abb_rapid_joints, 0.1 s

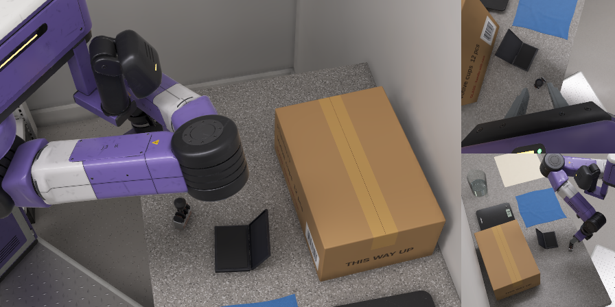R joints -23 104 -105 141 -93 89 -1, 432 288 1058, 32 -9 -94, -27 -96 0, 46. Torso joints 519. Camera 1048 -292 2317, -36 45 -82, 82 57 -4
MoveAbsJ [-23.0,104.4,-104.8,140.9,-92.8,89.2,-1.5], vmax, fine, tool0;
g_MoveTo 46.1;
Set_torso [519.3];

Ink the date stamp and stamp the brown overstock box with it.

MoveAbsJ [-24.5,103.9,-105.6,140.9,-93.0,89.5,0.4], vmax, fine, tool0;
